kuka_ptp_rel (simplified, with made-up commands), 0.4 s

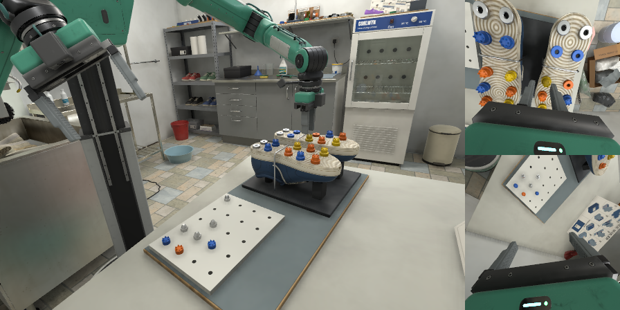R joints 24 5 -35 116 24 -102 60, 517 13 365, 31 36 -88, 14 90 42, 110. L joints -23 67 1 100 63 -72 31, 375 582 193, 0 0 -100, -36 93 0, 32. Torso joints 901. Base. Camera 952 9 439, -82 42 -38, 48 88 -7

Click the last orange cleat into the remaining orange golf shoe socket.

L: PTP_REL {A1 10.30, A2 -4.50, A3 -9.19, A4 7.63, A5 -6.62, A6 -7.20, A7 10.39}
